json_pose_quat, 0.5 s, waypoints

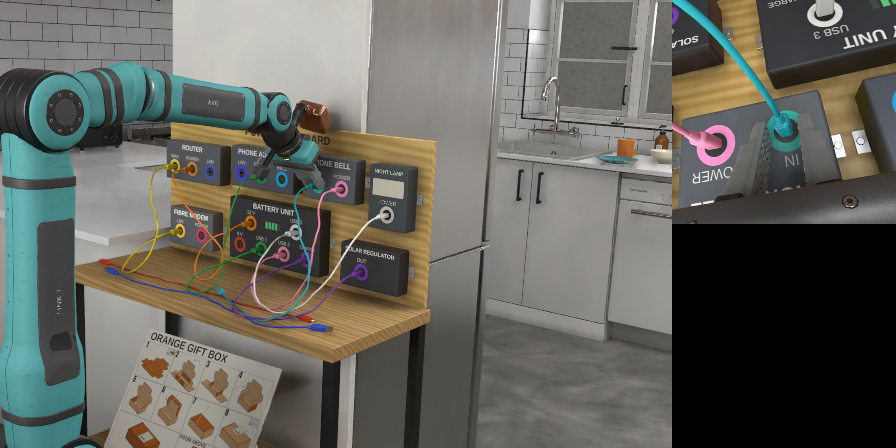R 752 140 248, 70 11 -71, -15 99 0, 24. Camera -526 -1260 545, 68 70 -20, 72 -69 4
{"arm": {"position": [0.752, 0.140, 0.248], "rotation": [0.382, -0.069, 0.921, 0.029], "gripper": 0.024}}

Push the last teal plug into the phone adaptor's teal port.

{"arm": {"position": [0.695, 0.136, 0.272], "rotation": [0.378, -0.096, 0.920, 0.041]}}
